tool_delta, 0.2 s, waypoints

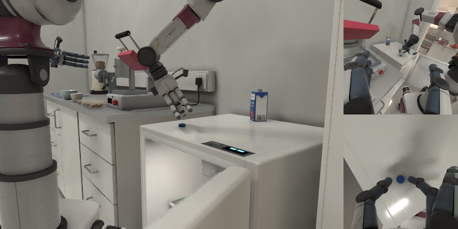R 35 130 942, 50 87 5, 10 0 -100, 34, tips 0 -28 144, 23 100 132, 0 24 146, -23 100 132. L -444 -86 1196, 93 10 -36, -34 -19 -92, 126, tips 0 76 145, 23 -74 147, 0 -74 147, -23 -74 147. Camera 1039, 0 15 99, 100 1 0

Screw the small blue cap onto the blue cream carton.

R489500519500500500505t500499500i500504496m500504501r500504496 L500500500
